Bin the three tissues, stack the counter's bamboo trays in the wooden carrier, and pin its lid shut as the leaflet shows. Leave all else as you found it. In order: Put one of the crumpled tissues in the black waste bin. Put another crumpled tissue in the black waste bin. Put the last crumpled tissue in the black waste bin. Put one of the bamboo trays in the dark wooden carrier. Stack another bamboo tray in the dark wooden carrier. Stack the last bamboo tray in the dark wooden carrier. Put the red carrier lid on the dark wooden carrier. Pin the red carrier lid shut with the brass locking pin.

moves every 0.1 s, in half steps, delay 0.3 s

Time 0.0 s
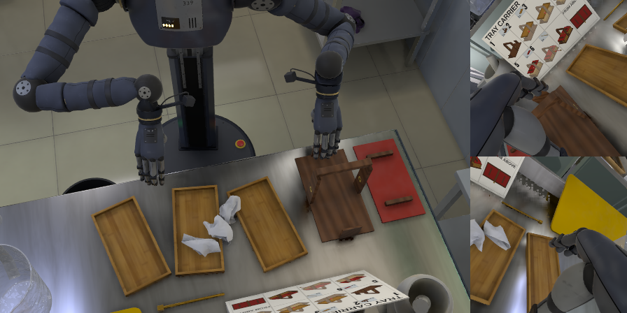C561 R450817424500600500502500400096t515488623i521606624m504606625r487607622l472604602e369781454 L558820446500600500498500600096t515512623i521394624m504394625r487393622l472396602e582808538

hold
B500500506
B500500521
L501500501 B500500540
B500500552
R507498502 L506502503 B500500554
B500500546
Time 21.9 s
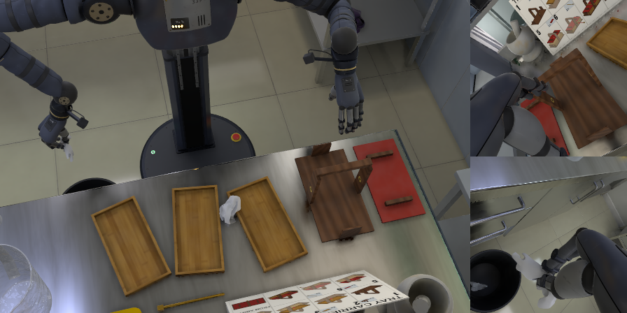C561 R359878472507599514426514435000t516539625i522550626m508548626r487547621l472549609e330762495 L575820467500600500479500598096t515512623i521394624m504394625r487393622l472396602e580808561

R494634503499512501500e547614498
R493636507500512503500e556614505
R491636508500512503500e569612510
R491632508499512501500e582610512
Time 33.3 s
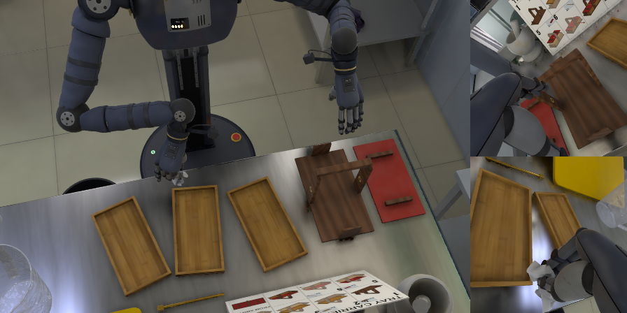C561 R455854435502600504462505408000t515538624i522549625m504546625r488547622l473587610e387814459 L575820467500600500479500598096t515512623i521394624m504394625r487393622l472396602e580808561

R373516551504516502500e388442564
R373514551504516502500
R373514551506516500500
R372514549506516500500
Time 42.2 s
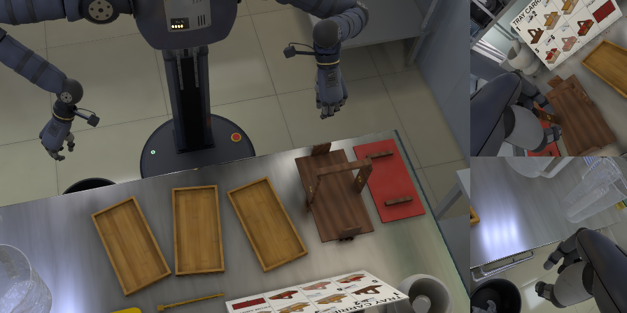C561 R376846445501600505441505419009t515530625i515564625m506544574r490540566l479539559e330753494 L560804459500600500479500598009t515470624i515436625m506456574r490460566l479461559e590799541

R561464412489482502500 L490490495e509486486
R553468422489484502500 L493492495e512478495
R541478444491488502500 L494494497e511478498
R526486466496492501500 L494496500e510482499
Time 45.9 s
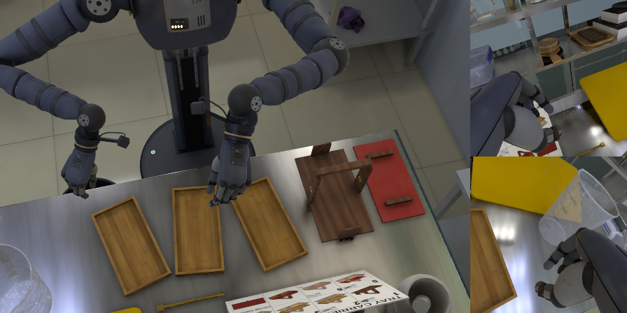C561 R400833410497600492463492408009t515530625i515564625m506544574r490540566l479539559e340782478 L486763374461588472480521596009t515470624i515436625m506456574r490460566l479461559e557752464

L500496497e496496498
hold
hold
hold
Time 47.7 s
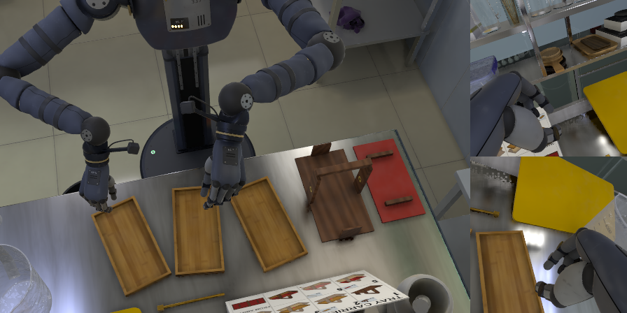C561 R419828398514599500481502402009t515530625i515564625m506544574r490540566l479539559e347779465 L484759371464588468479526594009t515470624i515436625m506456574r490460566l479461559e554747463

R570424452495478483500e533450456
R565416452491480484500e530440462
R560408453489482485500e533438465
R556402457488484487500e530434470
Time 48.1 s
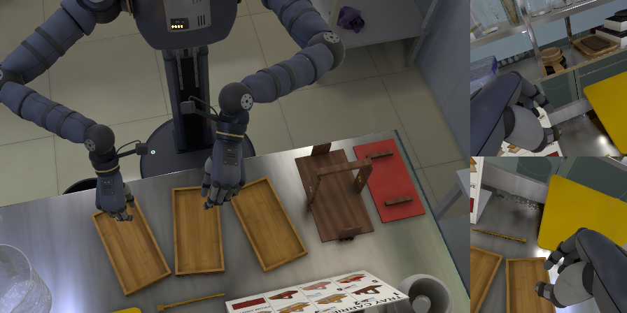C561 R435816388525597502498503400009t515530625i515564625m506544574r490540566l479539559e354772455 L484759371464588468479526594009t515470624i515436625m506456574r490460566l479461559e554747463

R550400460486486488500e528432477 Le501504501
R543400464485488489500e528432483
R535402468485490489500e525434488
R527406473486492491500e522440494
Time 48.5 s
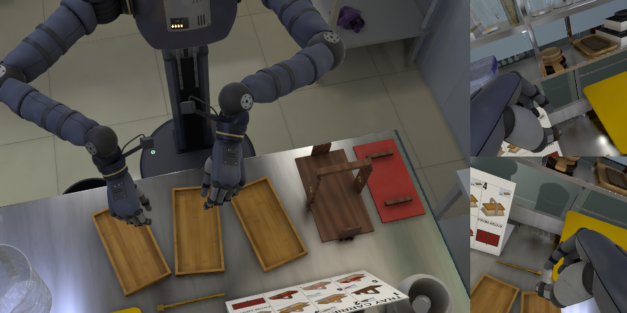C561 R449797377535594500512495401009t515530625i515564625m506544574r490540566l479539559e361758447 L484759371464588468479526594009t515470624i515436625m506456574r490460566l479461559e554747463

R522412477488494492500e517448498
R518424481488496492500e514456501
R515436487489496494500e511460503
R508452490492498497500e508470503
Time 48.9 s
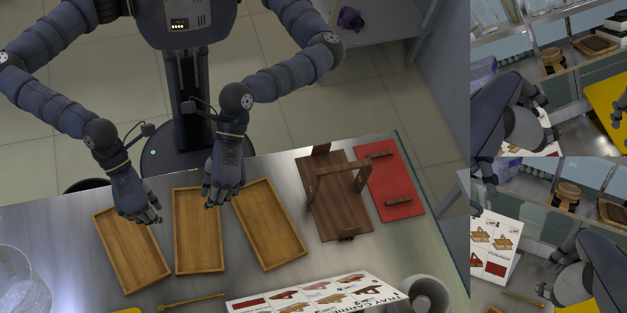C561 R457776370542591493519484403009t515530625i515564625m506544574r490540566l479539559e367744444 L484759371464588468479526594009t515470624i515436625m506456574r490460566l479461559e554747463

R506466495493498498500e504484502
R503482497e503492500
hold
hold
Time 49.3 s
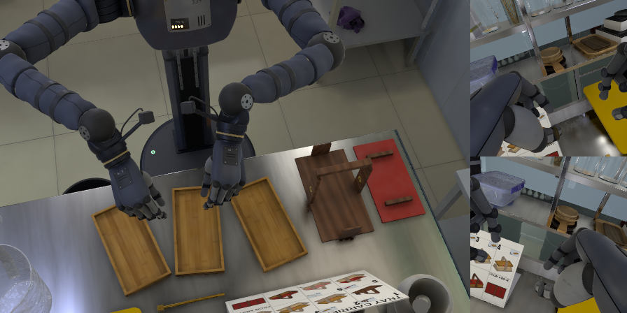C561 R460762366546588488521476405009t515530625i515564625m506544574r490540566l479539559e369736445 L484759371464588468479526594009t515470624i515436625m506456574r490460566l479461559e554747463

R500500500
hold
B498500498
B491500490
B479500477
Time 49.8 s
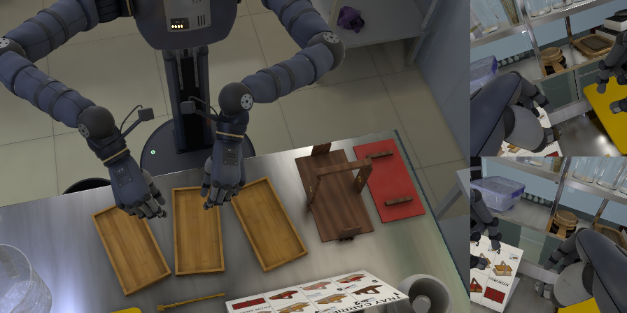C561 R461759366546588486521474406009t515530625i515564625m506544574r490540566l479539559e370735445 L484759371464588468479526594009t515470624i515436625m506456574r490460566l479461559e554747463

R494496508 L494496508 B466501462
R489492515 L489492515 B456502449
B447503439
R490490522 L490490522 B441504434
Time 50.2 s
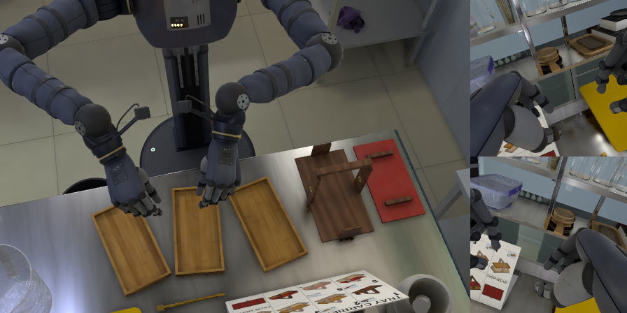C561 R456760368545588486519475405009t515530625i515564625m506544574r490540566l479539559e366735451 L480760373463588470482525595009t515470624i515436625m506456574r490460566l479461559e551747464

R498492518499502499500 L498492518 B437504431
L504496507 B435504431
B437504432
R508506488 B442504436
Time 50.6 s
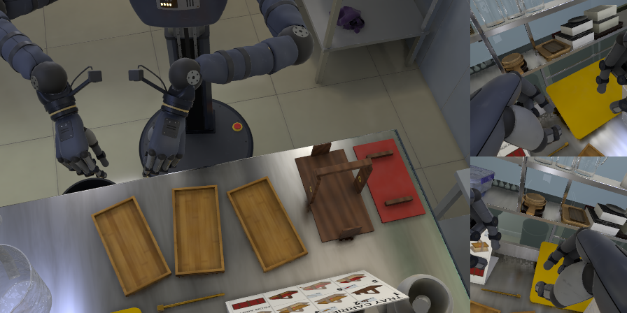C561 R421760395543588478502474403009t515530625i515564625m506544574r490540566l479539559e348735491 L446760395458588476499525597009t515470624i515436625m506456574r490460566l479461559e533747472

B448503444
B457502455
R504500499 B468502466
L507500496 B480501479
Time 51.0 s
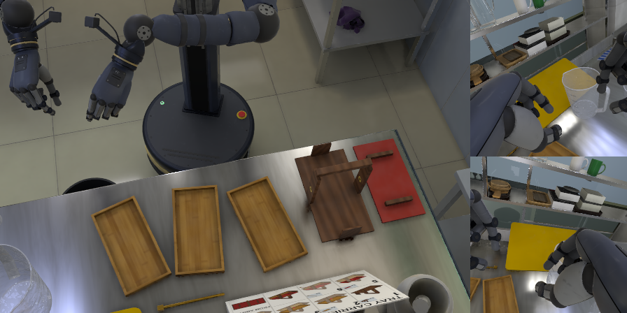C561 R390759434537587469481474405009t515530625i515564625m506544574r490540566l479539559e337735542 L413759429454588485518526595009t515470624i515436625m506456574r490460566l479461559e513747485

L508504488
R505506482501498501500 B499501508
B501501519
L502504493 B501501531
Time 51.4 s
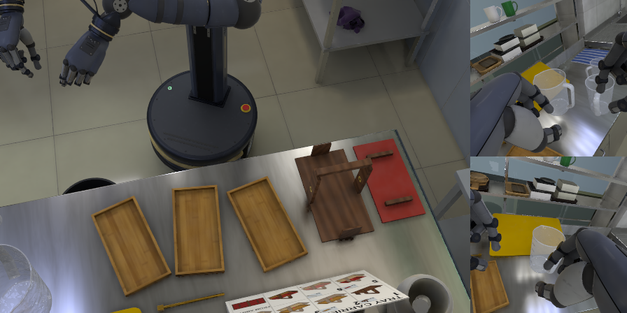C561 R376758458534587464471474408009t515530625i515564625m506544574r490540566l479539559e336735570 L398758451453588490529526592010t515470624i515436625m506456574r490460566l479461559e505747494

R505496506 L507496505 B500501542
B500501552
B500501561
B500501568
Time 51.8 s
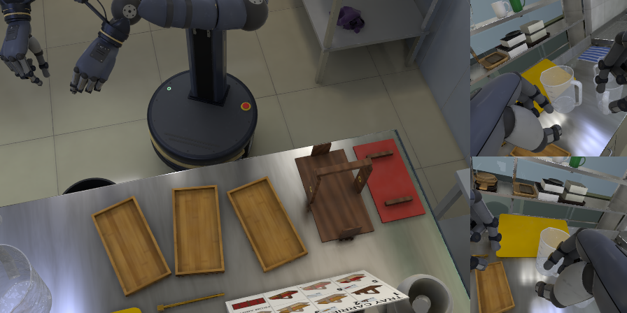C561 R384760451535588467477474406009t515530625i515564625m506544574r490540566l479539559e338735563 L407760445454588488524525594009t515470624i515436625m506456574r490460566l479461559e511747497

R502504493 L503504494500498500500 B500501573
R503502497 B500501577
L501498501 B500501578
B499501577
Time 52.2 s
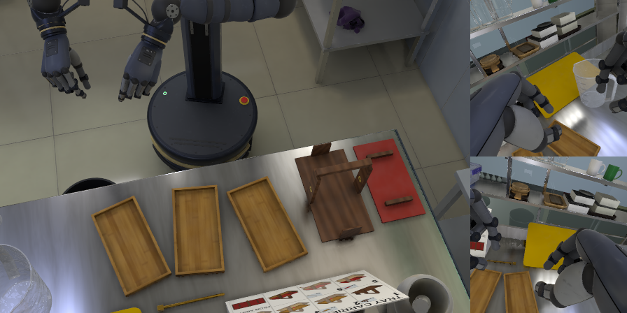C561 R414759441540588473494474404009t515530625i515564625m506544574r490540566l479539559e349735542 L438759439456588480507526596009t515470624i515436625m506456574r490460566l479461559e530747507

B499501574
B499501569
B500501563
R496500498 B500501554
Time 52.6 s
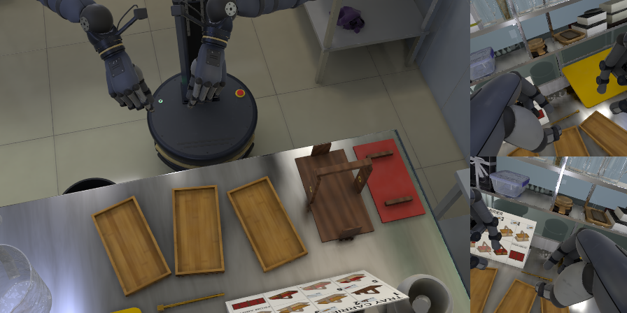C561 R455759433545588484516474405009t515530625i515564625m506544574r490540566l479539559e368735516 L478759437463588470484526595009t515470624i515436625m506456574r490460566l479461559e552747525

L496500501 B500501544
B499501533
R493498501 B499501522
L494498500
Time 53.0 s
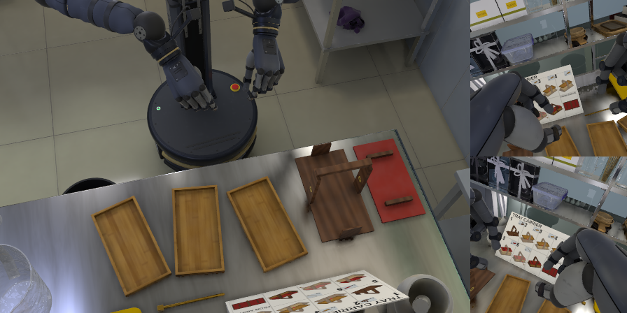C561 R489759434548588493534474410009t515530625i515564625m506544574r490540566l479539559e387735500 L511759443469588463466526590009t515470624i515436625m506456574r490460566l479461559e567747543

L493500498500502500500
R496502498 L494500497
hold
hold
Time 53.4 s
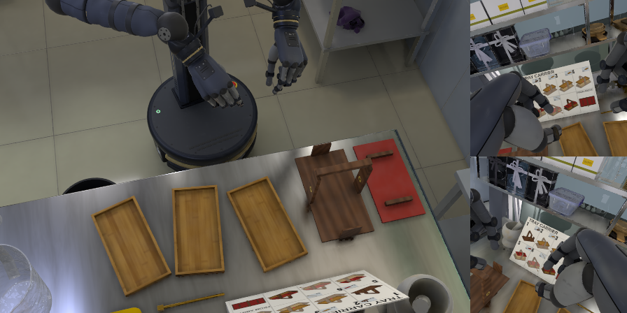C561 R501759437548588496540474412009t515530625i515564625m506544574r490540566l479539559e395735495 L523759447472588461460526588009t515470624i515436625m506456574r490460566l479461559e571747551

hold
B500500500
R500502500 L499502501
R499508499e500508500 L499508499e500508500
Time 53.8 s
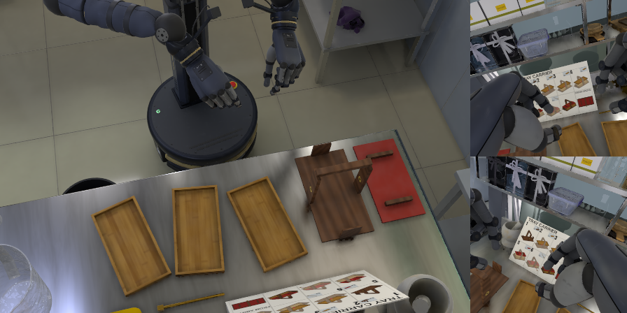C561 R499759436548588496540474412009t515530625i515564625m506544574r490540566l479539559e394735495 L521759446471588461461526588009t515470624i515436625m506456574r490460566l479461559e571747550

R499516499e500516500 L500516500e500518500
R500524500e500524500 L500524500e500524500
R501528501e500530500 L500528500e500528500
R501534501e500536500 L501534501e500534500
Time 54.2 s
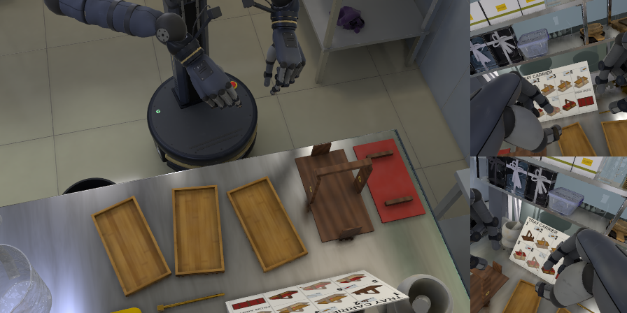C561 R500760436548588496540474412009t515530625i515564625m506544574r490540566l479539559e394736495 L521760446471588461460526588009t515470624i515436625m506456574r490460566l479461559e571748550

R499540501e500540500 L500540500e500540500
R500544500e500542500 L500546500e500544500
R500550500e499546499 L500550500e501548501
R500548500e499544499 L500548500e501546501
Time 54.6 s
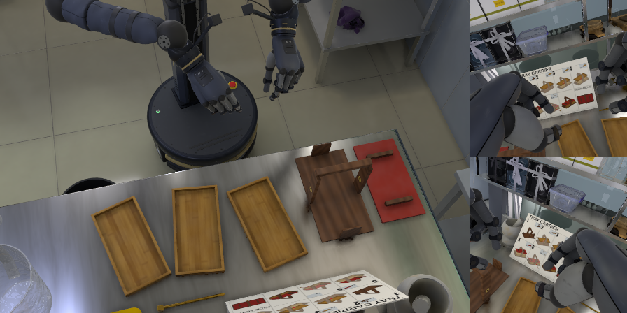C561 R500766436548588496540474412009t515530625i515564625m506544574r490540566l479539559e394742495 L522766446471588461460526588009t515470624i515436625m506456574r490460566l479461559e571754550

R500542500e500540500 L500540500e500540500
R500540500e500540500 L499540501e500540500
R500538503e500538500 L500538503e500538500
R499538501e500538500 L500538500e500538500
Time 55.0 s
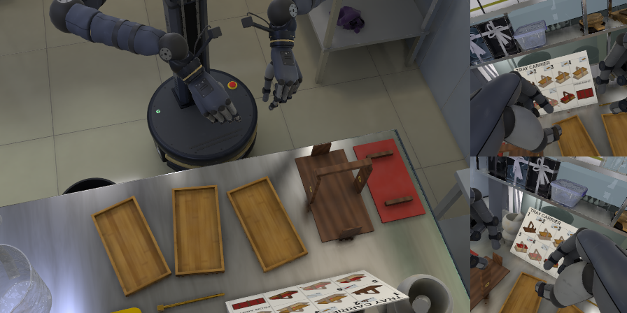C561 R500777436548588496540474412009t515530625i515564625m506544574r490540566l479539559e394752495 L522777446471588461460526588009t515470624i515436625m506456574r490460566l479461559e571764550

R500536500e500538500 L500538500e500538500
R500536500e500538500 L500536500e500538500
R500536500e500538500 L500536500e500538500
R500536500e500538500 L501536501e500538500
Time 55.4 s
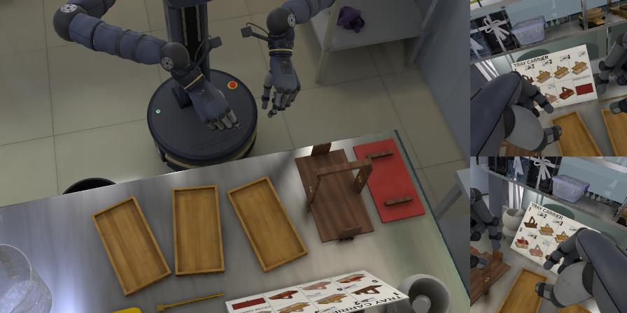C561 R500785437548588496540474412009t515530625i515564625m506544574r490540566l479539559e394760495 L522785446471588461460526588009t515470624i515436625m506456574r490460566l479461559e571772550

R500536500e500538500 L499536501e500538500
R501538501e500538500 L500538500e500538500
R501538501e500538500 L500538500e500538500
R500538500e500538500 L501540501e501538501
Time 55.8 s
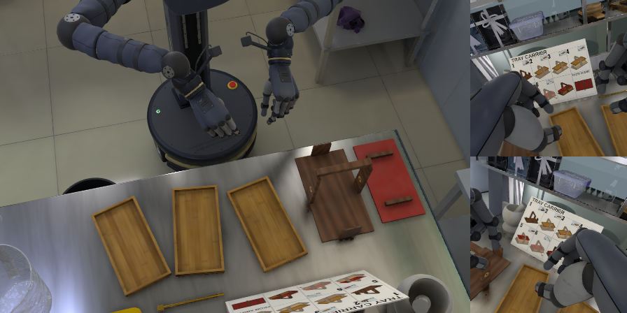C561 R500794436548588496540474412009t515530625i515564625m506544574r490540566l479539559e394768495 L522793446471588461460526588009t515470624i515436625m506456574r490460566l479461559e571781550

R500538500e500538500 L501540501e501538501
R500536500e500536500 L500534500e500536500
R500532500e500534500 L499530501e499534499
R499534501e500534500 L499534501e500534500
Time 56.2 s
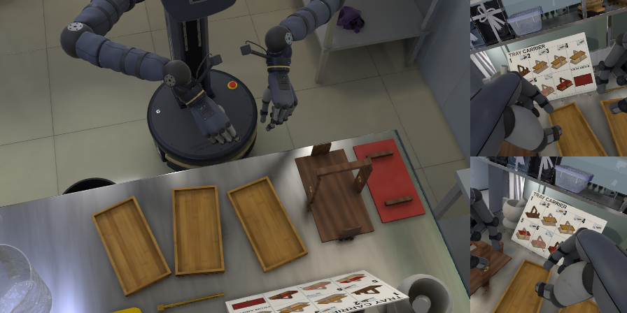C561 R500802436548588496540474412009t515530625i515564625m506544574r490540566l479539559e394777495 L522802446471588461460526588009t515470624i515436625m506456574r490460566l479461559e571789550

R499534501e500536500 L500536500e500536500
R500536500e500536500 L500536500e500536500
R500536500e500536500 L500534500e500536500
R501536501e500536500 L500536500e500536500
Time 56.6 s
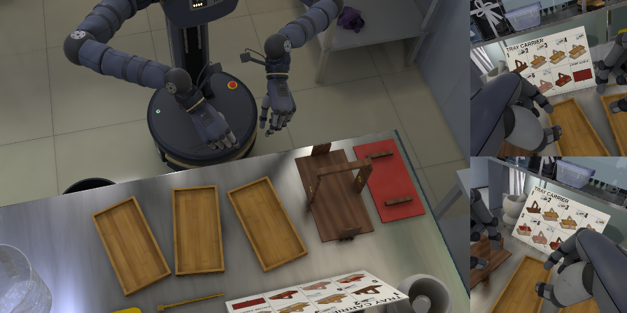C561 R500810436548588496540474412009t515530625i515564625m506544574r490540566l479539559e394784495 L521809446471588461460526588009t515470624i515436625m506456574r490460566l479461559e571797550

R501534501e501534501 L500534500e500534500
R500538500e501538501 L499538501e500538500
R500542500e500544500 L500542500e500544500
R500546500e499546499 L500544500e500544500
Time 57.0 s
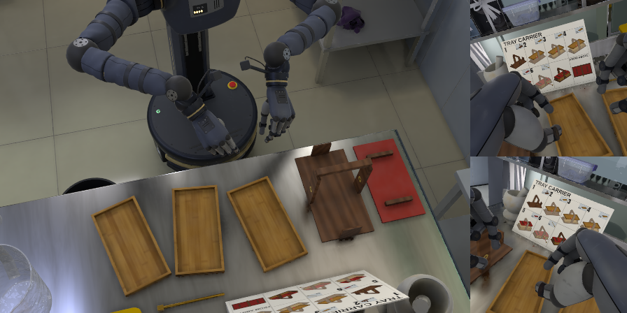C561 R500817436548588496540474412009t515530625i515564625m506544574r490540566l479539559e394792495 L522817446471588461460526588009t515470624i515436625m506456574r490460566l479461559e571805550

R500542500e500540500 L500542500e501540501
R500540500e500540500 L501540501e501542501
R500536500e500540500 L501536501e500540500
R500538500e500540500 L500538500e500538500
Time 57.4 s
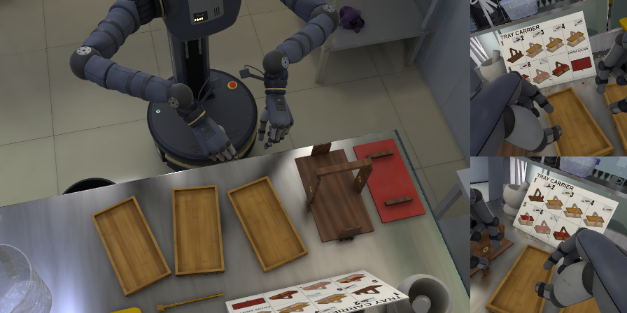C561 R500826436548588496540474412009t515530625i515564625m506544574r490540566l479539559e394801495 L521826446471588461460526588009t515470624i515436625m506456574r490460566l479461559e571813550

R500538500e500538500 L500540500e500538500
R499538501e500538500 L500538500e500538500
R500540503e500540500 L500538500e500540500
R501540501e500540500 L499540501e500542500
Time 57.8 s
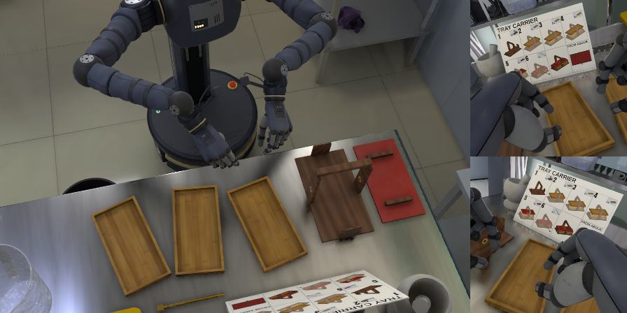C561 R500835436548588496540474412009t515530625i515564625m506544574r490540566l479539559e394810495 L522835446471588461460526588009t515470624i515436625m506456574r490460566l479461559e571822550

R500538500e500538500 L499540501e500540500
R500538500e500538500 L500538500e500538500
R500536500e500538500 L501536501e500538500
R500538500e500538500 L500536500e500538500
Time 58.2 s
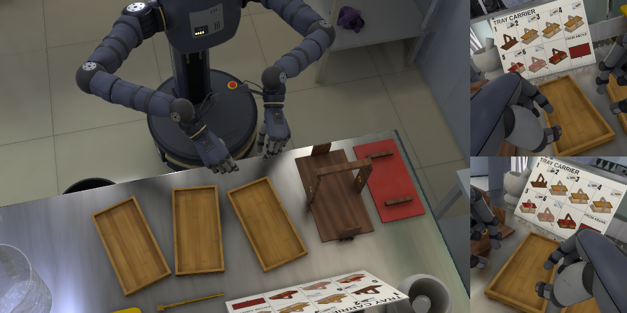C561 R500843437548588496540474412009t515530625i515564625m506544574r490540566l479539559e394818495 L521843446471588461460526588009t515470624i515436625m506456574r490460566l479461559e571831550

R500536500e500538500 L500536500e500536500
R500532500e500536500 L500532500e500534500
R500524500e501530501 L500524500e499528501
R501516501e501522501 L500516500e499520501
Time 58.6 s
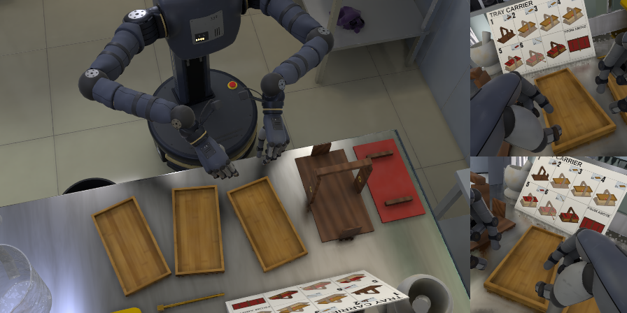C561 R500852436548588496540474412009t515530625i515564625m506544574r490540566l479539559e394826495 L521851446471588461460526588009t515470624i515436625m506456574r490460566l479461559e571839550

R500508503 L501510501e500512500
R499502501
hold
hold
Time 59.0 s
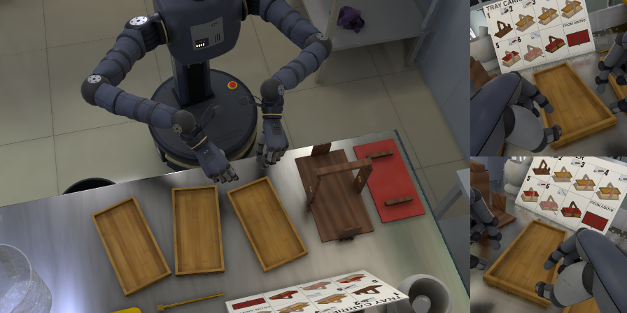C561 R500857436548588496540474412009t515530625i515564625m506544574r490540566l479539559e395833495 L521857446471588461461526588009t515470624i515436625m506456574r490460566l479461559e571845550

R501504499 L500504500
R501514499 L500514497
R502528496 L500526494
R500542492 L500542492
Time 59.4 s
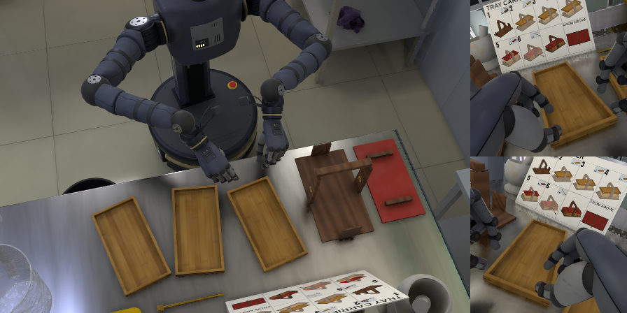C561 R500857436548588496540474412009t515530625i515564625m506544574r490540566l479539559e394833495 L522857446471588461460526588009t515470624i515436625m506456574r490460566l479461559e571845550

R502552490 L500552492
R502556490 L502556490
R502552490500502500500 L502552490
R502546493 L502546493
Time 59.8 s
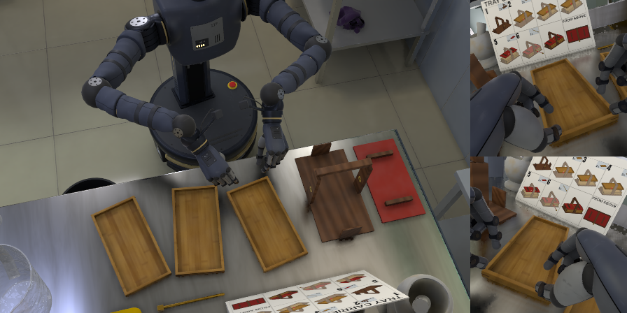C561 R500863435548588496540474412009t515530625i515564625m506544574r490540566l479539559e394836494 L522863445471588461460526588009t515470624i515436625m506456574r490460566l479461559e571848550

R502538496e503510497 L502538496
R502530496 L502530496
R501522499 L503524497e501508501
R500514500 L501514499e503502503
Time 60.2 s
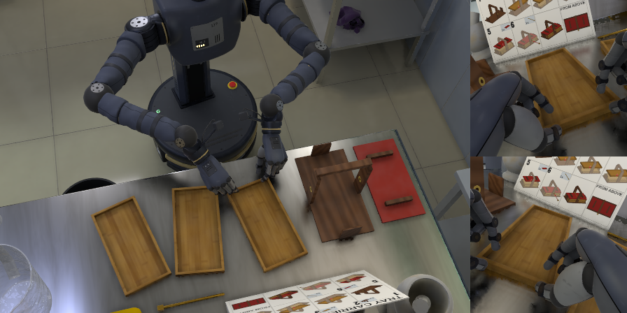C561 R500874433548588496539474412009t515530625i515564625m506544574r490540566l479539559e395841493 L522874443471588461461526588009t515470624i515436625m506456574r490460566l479461559e571855550

Rt500499500
hold
Rt500497500
Rt499504500i500497500 Lt499497500i500503500
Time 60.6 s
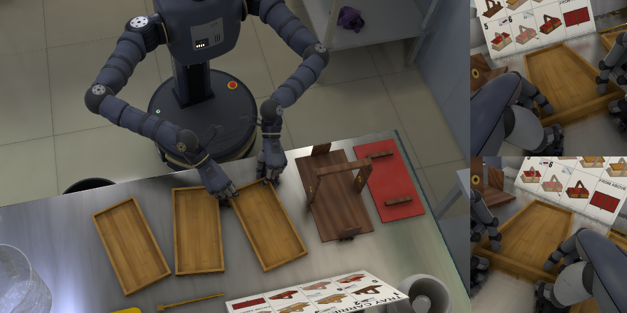C561 R500878433548588495539474412008t515531624i515564625m506544574r490540566l479539559e395842493 L522878443471587461461526588009t516469624i515436625m506456574r490460566l479461559e571857550

Ri500496500 Li500504500
Rt499504500i500496500 Lt499496500i500504500
R501504499t499504500i500496500 Lt499497500i500505500
Rt499504500i500496500 Li500504500
Rt499499500i500496500 Lt499498500i500505500
Lt499497500i500502500
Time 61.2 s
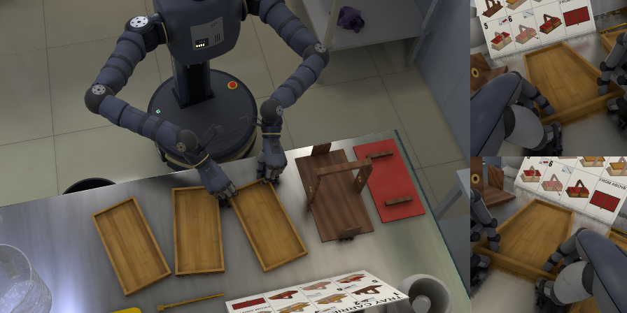C561 R500879433548588496539474412003t516535624i515561625m506544574r490540566l479539559e395842493 L522879443471588461461526588004t516466624i515439625m506456574r490460566l479461559e571857550

Rt501511496i502488496m500500499r500500499l500500499 Lt499501500
Rt502524490i504478489m500500497r500500497l500500497 Lt500489496i502513495m500501499r500500499l500500499
Rt504533484i507470483 Lt502477490i505525488m500500497r500500497l500500497
R500500500i505471484m500500497r500500497 Lt504469485i507532482l501500497
R500496500496500498500t503531485m500500497r500500497l501501498 L499496501496500498500i506530483m500500497r500500497
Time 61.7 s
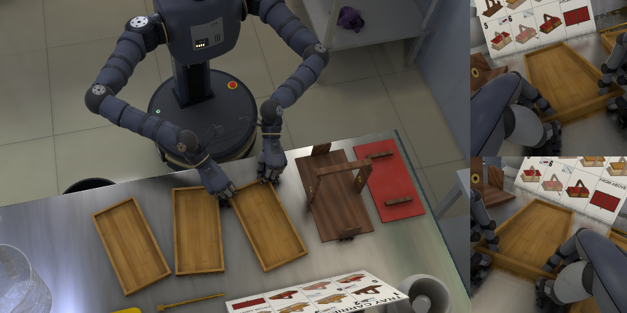C561 R501879433548588496539474412000t516536624i516557626m506544574r490540566l479539559e395842493 L522879443471588461460526588000t516464624i516442626m506456574r490460566l479461559e571857550

R500492500494500497500t502524490i504477489m500500497l501501498 L499492501494500497500t502477490i504524488m500500497r500500497l501499498
R499486501493500495500t501516494i502485494m500500497r500500497l501501498 L499486501492502497500t501486494i503517493m500500497l501499498
R500484503490500495500t501513496i502487495m500500497r500500497l500500498 L498484504489502497500t500487495i502516493m500500497r500500497l500500498
R501484504489500497500m500500497l500500498 L498484504489500497500t501483494i503520492m500500497r500500497l500500498
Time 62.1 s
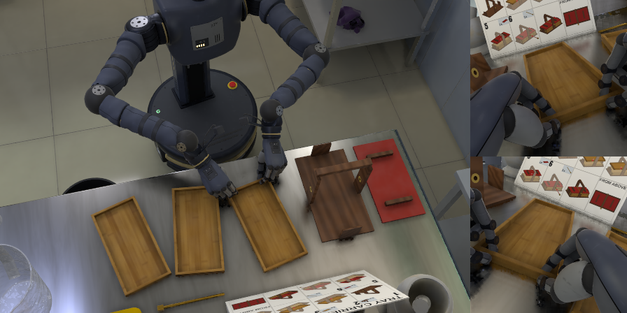C561 R500879433548587495539473412000t516539624i517556625m506544570r490540562l479539556e395842493 L522879443472587460460527588000t516462623i516444625m506456571r490460563l479461557e571857550

R500486503490500495500m500500497r500501497l500500498 L497486503490500495500t500485494i503518492m500500497l500500498
R499486501490500495500 L497486503490500495500t500488496i503515494m500500497r500499497l500499498
R500484503489500494500i502484494m500500497l500501498 L497484503490500495500m500500497l500499498
R500476503489500494500 L500476503490500495500m500500497
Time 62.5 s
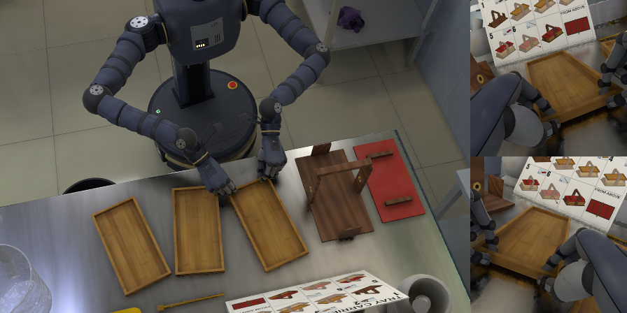C561 R501876433551586489538467414000t516539624i516558625m506544567r490540559l479540553e393842493 L522876443474585455462534586000t516462623i516444625m506456568r490460560l479460554e573857551

R500464506490500495500t501511495m500501498r500501499 L500464503489500497500t500486495i503520492m500499498r499499499l500499499
R498442504t501513495i504481492l500501500e497496503 L498442504t500483493i504523489e501470501
R500426508t501515494i504477490r500501499l500501500e500460508 L500426508t500480491i505527487r499499499e504456502
R503430536t501518492i505474488r499501499 L504428534499502499500t501477490i506530485r500498499e518460516
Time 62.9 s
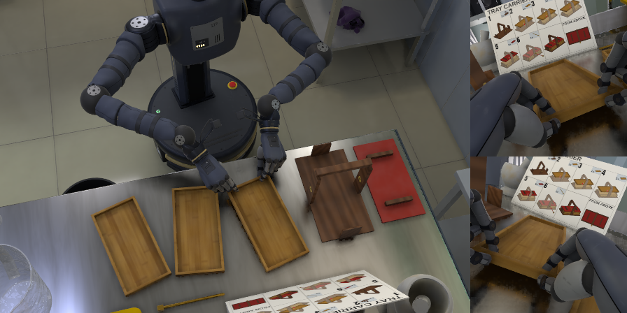C561 R500873433553583484537460416000t516540624i516559626m507544564r490541557l478541552e391844494 L522873443476583450463540584000t517461623i516443626m506456564r491459557l479459552e573857552

R507442570497502500500t500521491i503471486 L505442565499504499500t502475488i507533482
R511470598499504501500t500524489i502469483 L507468591500506500500t502474487i507534481
R510486609500506500500t502527487i507467482r500501500 L511488604500506500500
R510498618500506500500e494488505 L512498611500506500500t501474488e561502567
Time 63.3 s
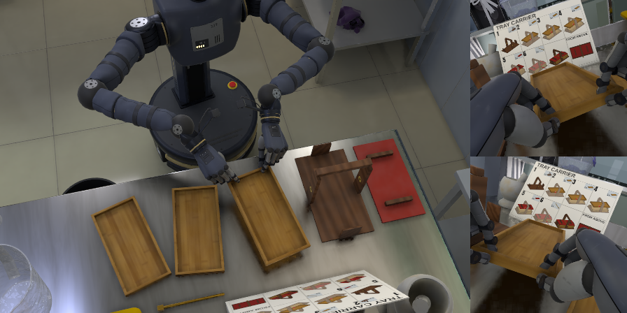C561 R500859436555582481536457417000t518540623i520559626m507545562r490542556l478542551e390837495 L523859446477582447464543582000t517460623i516443626m506455563r490458556l478458551e575850553

R509498619499506499500e503482503 L512498614500508500500e558498572
R509498619499506499500e513480499 L510496615500508500500e550500576
R510498618500506500500e527476497 L510500612500506500500e547502576
R512498617500506500500e541470495 L512500611501506499500e543500580
